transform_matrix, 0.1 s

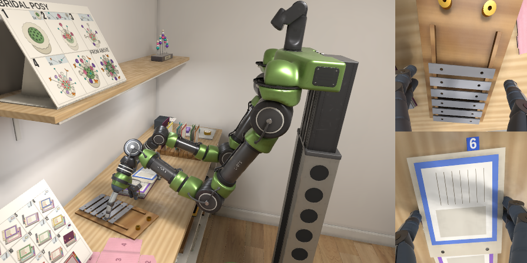R 625 -130 15, 0 0 -100, -100 5 0, 126, tips 0 -73 145, 12 71 147, -12 71 147. L 602 207 57, 7 -2 -100, 26 97 0, 126, tips 0 79 143, 12 -77 144, -12 -77 144. Base. Camera 155 1094 760, 17 -92 -36, -98 -20 6
right matrix: -0.051 -0.999 -0.002 0.625 -0.999 0.051 -0.002 -0.130 0.002 0.002 -1.000 0.015; gripper: 0.126; thumb: 0.000 -0.073 0.145; index: 0.012 0.071 0.147; middle: -0.012 0.071 0.147
left matrix: -0.963 0.260 0.066 0.602 0.259 0.966 -0.021 0.207 -0.069 -0.003 -0.998 0.057; gripper: 0.126; thumb: 0.000 0.079 0.143; index: 0.012 -0.077 0.144; middle: -0.012 -0.077 0.144
base: 0.000 0.000 0.000

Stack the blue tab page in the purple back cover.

right matrix: -0.051 -0.999 -0.004 0.626 -0.999 0.051 -0.002 -0.130 0.002 0.004 -1.000 0.017; gripper: 0.112; thumb: 0.000 -0.066 0.148; index: 0.012 0.065 0.148; middle: -0.012 0.067 0.149
left matrix: -0.963 0.260 0.066 0.602 0.259 0.966 -0.020 0.207 -0.069 -0.003 -0.998 0.057; index: 0.012 -0.078 0.144
